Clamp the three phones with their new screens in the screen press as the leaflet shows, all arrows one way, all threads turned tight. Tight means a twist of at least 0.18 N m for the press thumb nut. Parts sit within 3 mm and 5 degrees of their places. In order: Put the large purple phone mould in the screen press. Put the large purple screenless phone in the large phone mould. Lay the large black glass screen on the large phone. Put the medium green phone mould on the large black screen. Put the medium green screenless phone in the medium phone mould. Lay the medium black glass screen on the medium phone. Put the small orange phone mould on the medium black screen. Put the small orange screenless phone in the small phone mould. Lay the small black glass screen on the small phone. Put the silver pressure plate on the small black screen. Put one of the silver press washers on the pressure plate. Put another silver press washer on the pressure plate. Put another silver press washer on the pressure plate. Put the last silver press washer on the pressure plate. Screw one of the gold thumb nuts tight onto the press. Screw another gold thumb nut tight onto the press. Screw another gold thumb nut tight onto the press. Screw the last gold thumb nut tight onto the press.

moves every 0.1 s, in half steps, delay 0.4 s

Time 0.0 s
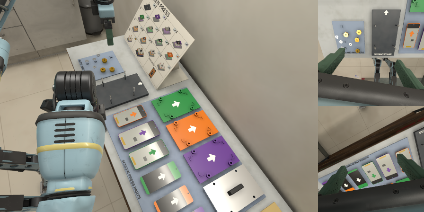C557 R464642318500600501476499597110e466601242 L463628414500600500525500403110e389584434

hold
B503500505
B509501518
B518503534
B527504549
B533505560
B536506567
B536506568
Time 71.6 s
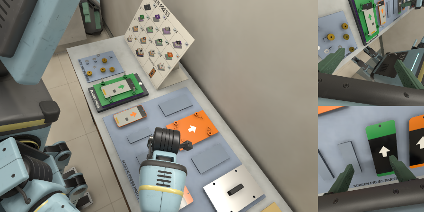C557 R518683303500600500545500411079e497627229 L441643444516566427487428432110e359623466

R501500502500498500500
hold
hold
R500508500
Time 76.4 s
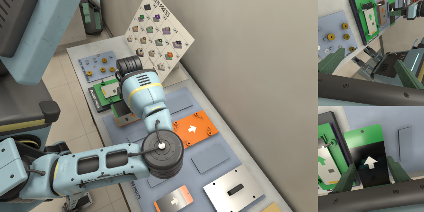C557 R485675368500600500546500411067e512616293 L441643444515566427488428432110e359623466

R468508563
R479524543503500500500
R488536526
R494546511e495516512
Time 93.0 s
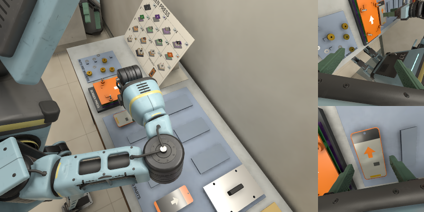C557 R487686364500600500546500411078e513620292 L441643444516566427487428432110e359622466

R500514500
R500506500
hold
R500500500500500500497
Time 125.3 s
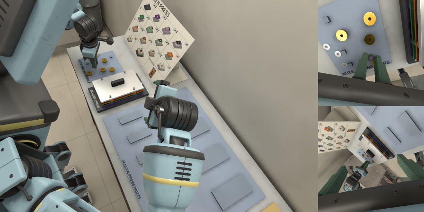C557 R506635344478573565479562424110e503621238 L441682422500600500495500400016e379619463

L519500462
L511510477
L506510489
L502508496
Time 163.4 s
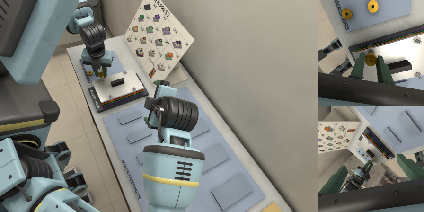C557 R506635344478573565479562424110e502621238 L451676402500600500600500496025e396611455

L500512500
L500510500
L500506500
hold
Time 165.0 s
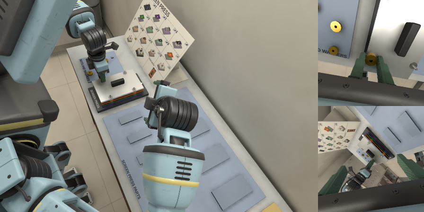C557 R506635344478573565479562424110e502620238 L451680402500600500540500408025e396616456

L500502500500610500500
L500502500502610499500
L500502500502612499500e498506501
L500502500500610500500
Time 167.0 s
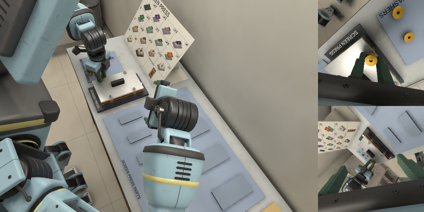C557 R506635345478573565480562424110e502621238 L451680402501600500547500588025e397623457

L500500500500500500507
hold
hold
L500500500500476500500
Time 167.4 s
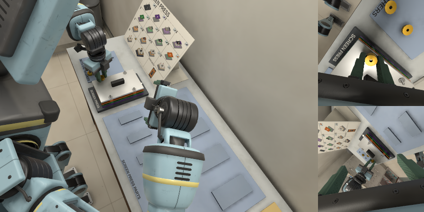C557 R507635345479573565480562424110e502621238 L451680402500600500556500583025e397624457

L500500500500436500500e502496499
L500500500500406500500
L500500500500396500500e500494500
L500500500500394500500
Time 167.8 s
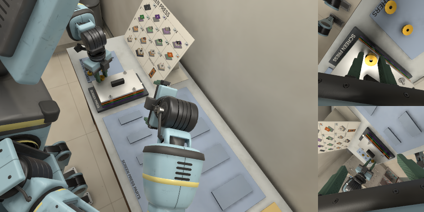C557 R507635345479573565480562424110e502621238 L451680402500600500550500587032e397624457

L500500500500394500500e500492500
L500500500500394500500
L500500500498394501500e499492498
Re499494498 L500500500498394501500
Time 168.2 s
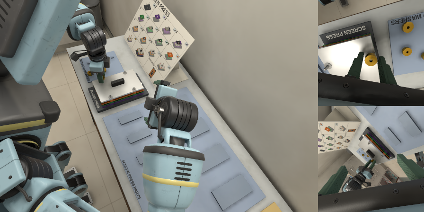C557 R507635345478573565480562424110e502621238 L451680402500600500489500599032e397623457

L500502500500394500500e500494500
L497506500500394500500
L501494502502394499500e499484498
L500498500500394500500
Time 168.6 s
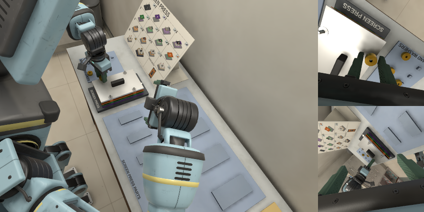C557 R507634345479572566480562425110e502620238 L452680402500600500416500555032e397621456

L500500500499394498500
L500502500498394501500e500498500
L500500500498394501500
L500500500500394500500e500488500
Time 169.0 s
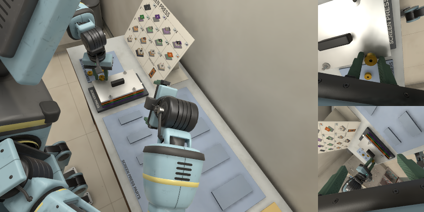C557 R506634345479573565480562424110e502621238 L451680402500600501402501479032e397619456

L500500500500394500500
L500498500500394500500
L500498500499394498500e499490498
L500502500499394498500
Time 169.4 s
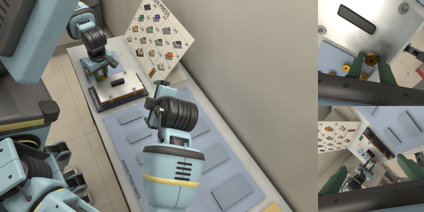C557 R507635345479573565480562424110e502621238 L451681402500600500445500416032e397618456

L500500500500394500500
L500502500498394501500e502494499
L500500500500394500500
L500500500500394500500e500488497
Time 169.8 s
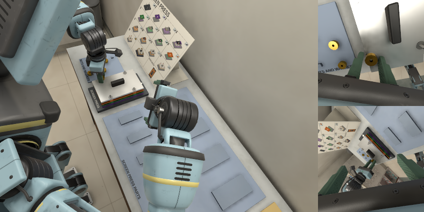C557 R507634345479573565480562424110e502621238 L451680402500600500511500401032e397617456

L499502498500394500500
L500498500499418498500
L500500500499460498500
L500500500500488500500
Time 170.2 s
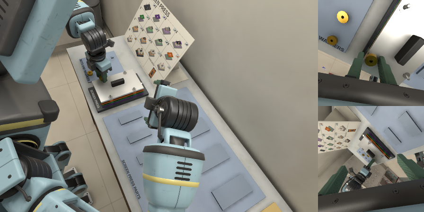C557 R507635345479573565480562424110e502620238 L451681402500600500578500438032e397615456

hold
L500500500500502500494
hold
L500500500500500500494
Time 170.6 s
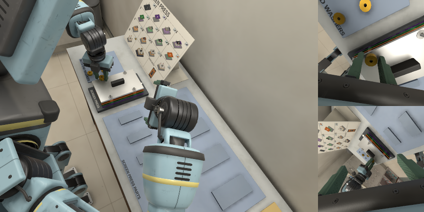C557 R506635345479573565480562424110e502621238 L451681402500600500598500481032e396614455

hold
L500500500500500500494
hold
L500500500500524500500e500498500
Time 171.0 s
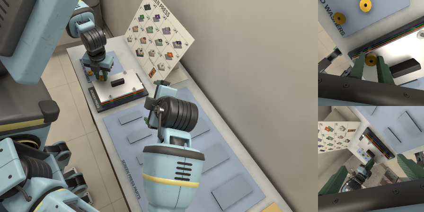C557 R507635345478573565480562424110e502621238 L451680402500600500598500480024e397614455

L500500500500566500500
L500500500500596500500
L500500500501606502500e501506502
L500500500501608502500
L500500500500608500500
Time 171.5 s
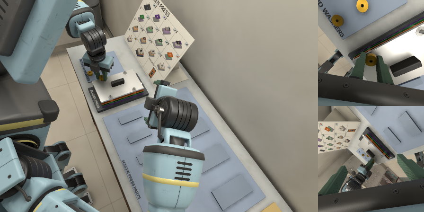C557 R507634345479573565480562424110e502620238 L451680402500600500595500468023e396614455

L500500500500608500500e500504503
L498500501503606500500
L498500501502608499500
L498500501500608500500
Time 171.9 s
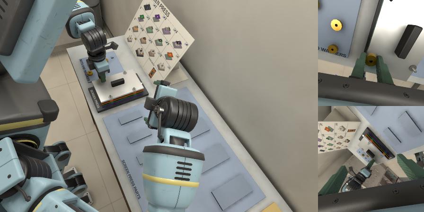C557 R507635344478573565480562424110e502620238 L452681402500600500544500410023e397616456

L498500501501608502500e503506500
Re500500500 L498500501503606500500
L498500501502606499500
L498500501500608500500
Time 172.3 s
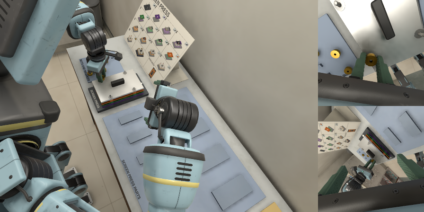C557 R507635344478573565479562424110e502621238 L452681402500600500467500406023e396618456

L498500501500608500500e500504500
L498500501502608499500
L498500501502608499500
L500500503502608499500
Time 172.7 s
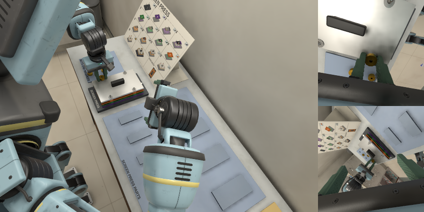C557 R507635344478573565480562424110e502621238 L451681402500600500406500467023e397620456

L500498503502608499500e498502501
L501498502502606499500
L501498502502606499500
L501498502502608499500e500502500
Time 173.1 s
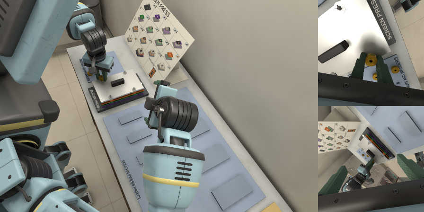C557 R507635344478573565480562424110e502620238 L451681402500600500410500544023e397622457

L501498502502608499500
L501498502502608499500
L500498500502608499500e500502500
L500498500502608499500
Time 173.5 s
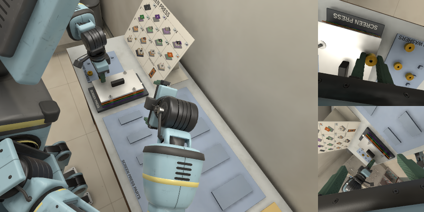C557 R506635345478573565480562424110e502621238 L451681402500600500459500591023e397623457

L500498500502584499500
L500498500500542500500
hold
hold
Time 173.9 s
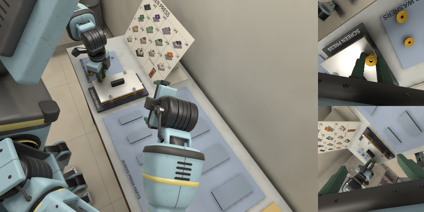C557 R507635345478573565480562424110e502621238 L451681402500600500537500593023e397624457

hold
hold
hold
L500496500
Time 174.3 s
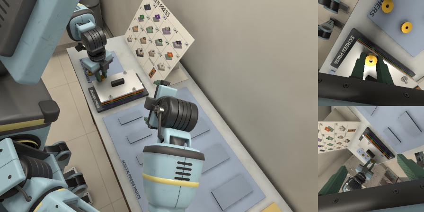C557 R507635345478573565480562424110e502621238 L451681402500600500562500579023e397624457

hold
hold
L500496500500500500510
L500496500500500500509
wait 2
L500502500500474500500
L500502500500430500500e502492499
L500500500500400500500
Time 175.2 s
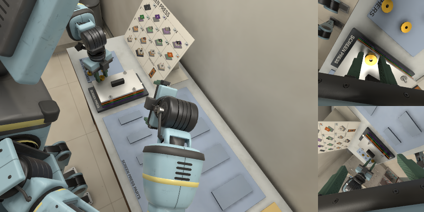C557 R506635344479573565480562424110e502621238 L451680402500600500562500579032e397624457

L500498500500390500500
L500498500500388500500e499488498
Re499496498 L500502500500386500500
L500502500500386500500
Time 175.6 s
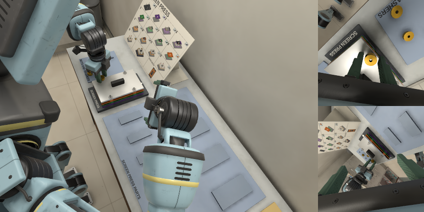C557 R507635345478573565479562424110e502621238 L451680402500600500532500595032e397623457

L499504498498386501500e500494500
L501496502499386498500
L500500500500388500500
L499500498500388500500
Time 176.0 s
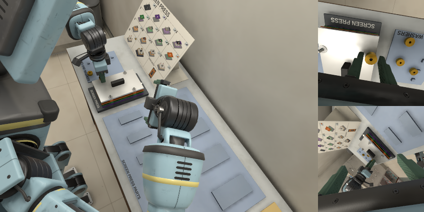C557 R506635345478573565480562424110e502620238 L451681402500600500452500587032e397621456

L502500499500386500500e502492499
L500500500500386500500
L500500500498388501500e500486500
L500498500500388500500
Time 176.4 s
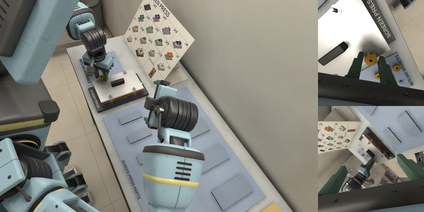C557 R506635345478573565480562424110e502621238 L451680402500600500403500523032e397621456

L500500500500386500500
L500498500499386498500
L500502500499388498500e498490501
L500500500500388500500
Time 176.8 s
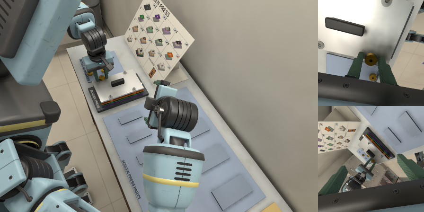C557 R507635345478573565479562424110e503622238 L451680402500600500424500434032e397618456

L500500500498388501500
L500502500498386501500e500496500
L500500500499386498500
L500500500499388498500e497484497
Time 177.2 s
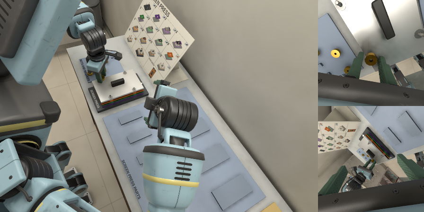C557 R506634345479573565480562424110e502621238 L452680402501600501498501400032e397616456

L498502501500388500500
L500498500500386500500
L502498499500386500500
L500500500500412500500e500488497
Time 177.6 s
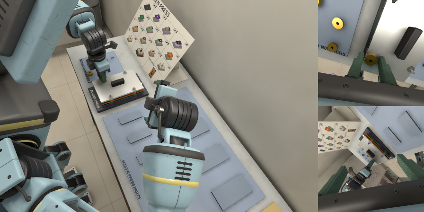C557 R507635345478573565480562424110e502620238 L451680402500600500566500425032e397616456

L500500500500458500500
hold
hold
L500500500500500500494
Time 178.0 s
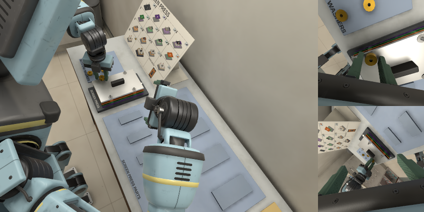C557 R507635345479573565480562424110e502621238 L451680402500600500600500496032e397614455

hold
L500500500500500500494
hold
L500500500500500500494
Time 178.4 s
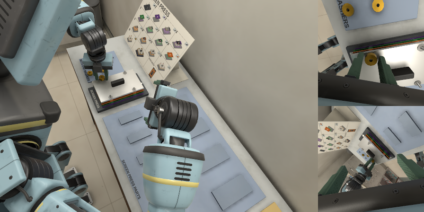C557 R507635345479573565480562424110e502621238 L451680402500600500600500506032e397612455

hold
L500500500500524500500
L500500500500570500500
L500500500500602500500e498510504
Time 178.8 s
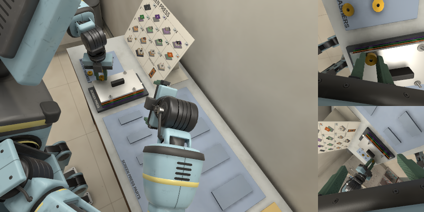C557 R507635345478573565480562424110e502621238 L451680402500600500600500507024e397612455

L500500500500610500500
L500500500500612500500
L500500500500612500500e500510503
L500500500500614500500
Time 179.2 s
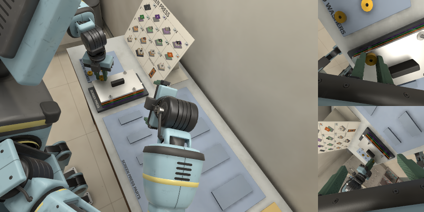C557 R507635345478573565480562424110e502621238 L451680402500600500593500464023e397614455

L500500500500614500500e501506502
L500500500500614500500
L500500500502614499500e501504502
L500500500502612499500
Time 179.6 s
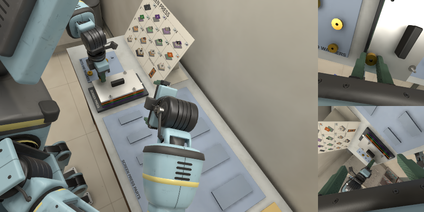C557 R507635345479573565480562424110e502620238 L451680402500600500536500407023e396616456

L500500500503612500500
L500500500503614500500e503508500
L500500500500614500500
L500498500500612500500e500504500
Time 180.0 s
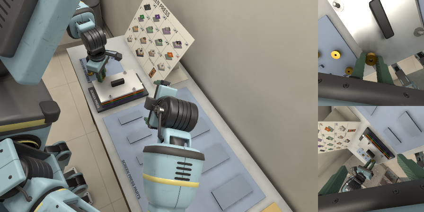C557 R507635345478573565480562424110e502621238 L451680402500600500464500407023e396618456

L500498500502612499500
L500498500502614499500
L500498500500614500500e500502500
L500498500500614500500
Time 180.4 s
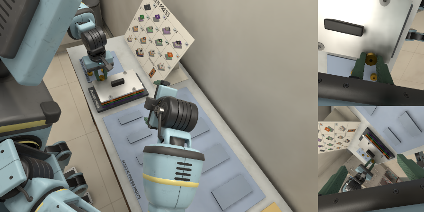C557 R507635345478573565479562424110e502621238 L451680402500600500407500464023e397620456

L500498500502614499500
L500498500502612499500e500502500
L500498500500612500500
L500498500500614500500
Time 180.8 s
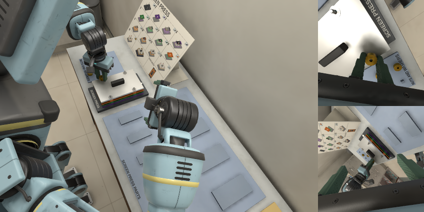C557 R507635345478573565480562424110e502620238 L451680402500600500411500545023e397621456

L500498500502614499500
L500498500502614499500e500500500
L500498500502612499500
L500498500500588500500
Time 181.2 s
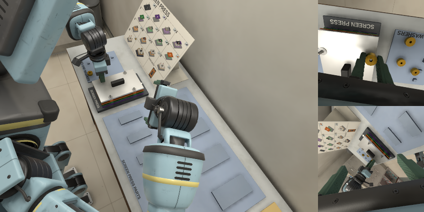C557 R507635345478573565480562424110e502620238 L451680402500600500484500599023e397623457

L500498500500544500500
hold
hold
L500498500500500500510
